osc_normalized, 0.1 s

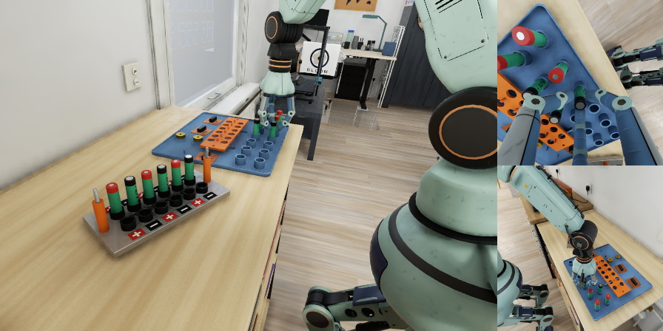R 354 -248 64, -1 0 -100, -51 86 1, 23, tips 0 -20 146, 16 9 147, -18 10 146. Base. Camera 168 508 353, 28 -83 -49, -93 -35 6

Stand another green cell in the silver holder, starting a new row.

[0.000, 0.000, 0.000, 0.000, 0.000, 0.000, 0.79, 0.000, 0.008, 0.000, -0.010, -0.002, 0.000, 0.014, -0.008, 0.000, 0.000, 0.000, 0.000]
